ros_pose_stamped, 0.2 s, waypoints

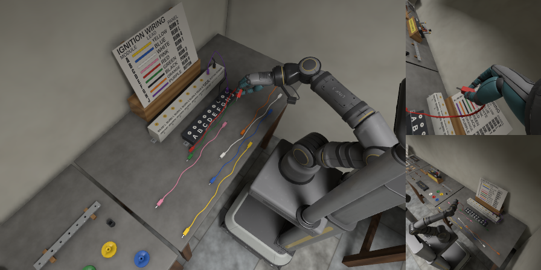R 355 44 1252, 51 22 -83, 65 54 54, 2, tips 13 29 104, 13 49 105, 6 38 52. Base. Camera 133 567 1873, 31 -43 -85, -81 -59 1
pose: {position: {x: 0.3553, y: 0.0440, z: 1.2519}, orientation: {x: 0.428, y: 0.856, z: 0.221, w: 0.186}}
gripper: {position: 0.0015}
thumb: {thumb_x: 0.0131, thumb_y: 0.0293, thumb_z: 0.1037}
index: {index_x: 0.0133, index_y: 0.0486, index_z: 0.1050}
middle: {middle_x: 0.0058, middle_y: 0.0382, middle_z: 0.0524}
base: {forward: 0.0000, left: 0.0000, turn_left: 0.000}

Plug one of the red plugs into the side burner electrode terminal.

pose: {position: {x: 0.3547, y: 0.0438, z: 1.2521}, orientation: {x: 0.428, y: 0.856, z: 0.221, w: 0.186}}
gripper: {position: 0.0000}
thumb: {thumb_x: 0.0158, thumb_y: 0.0509, thumb_z: 0.0940}
index: {index_x: 0.0183, index_y: 0.0257, index_z: 0.0940}
middle: {middle_x: 0.0058, middle_y: 0.0382, middle_z: 0.0522}
base: {forward: -0.0104, left: -0.0396, turn_left: 0.000}
